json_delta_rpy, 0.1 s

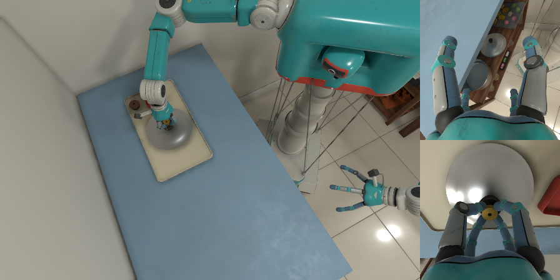R 326 -588 70, 0 0 -100, -99 12 0, 22, tips 0 -18 123, 18 0 123, 0 18 123, -18 0 123. L 438 95 67, -14 -78 -61, -95 -7 31, 126, tips 0 73 123, 73 0 123, 0 -73 123, -73 0 123. Base. Camera 749 -242 965, -39 -16 -91, -25 97 -6

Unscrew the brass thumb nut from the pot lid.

{"right": {"position": {"x": -0.4, "y": 0.0, "z": 0.6}, "rotation": {"roll": 0.0, "pitch": 0.0, "yaw": -10.7}, "grip": 0.22, "thumb": {"thumb_x": 0.0, "thumb_y": -1.8, "thumb_z": 0.1}, "index": {"index_x": 1.8, "index_y": 0.0, "index_z": 0.1}, "middle": {"middle_x": 0.0, "middle_y": 1.8, "middle_z": 0.1}, "ring": {"ring_x": -1.3, "ring_y": 0.0, "ring_z": 0.1}}}
